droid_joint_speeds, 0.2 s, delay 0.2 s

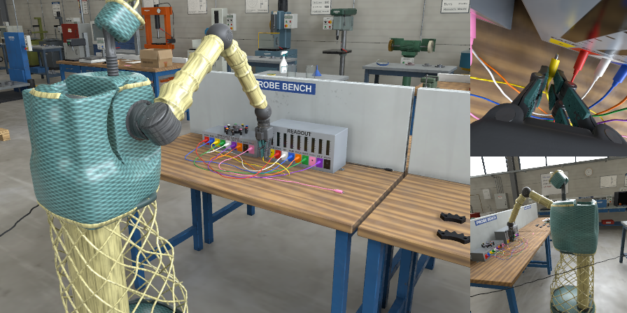R joints 127 -8 -2 93 14 -30 -9, 819 -167 62, 8 0 -100, 5 -100 0, 13. Torso joints 701. Base. Camera -948 -1403 774, 73 60 -32, 63 -78 -2

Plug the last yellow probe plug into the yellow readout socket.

[-0.05, -0.03, -0.03, -0.12, -0.02, -0.11, 0.03, 1.00, 0.000, 0.000, 0.000, 0.00]
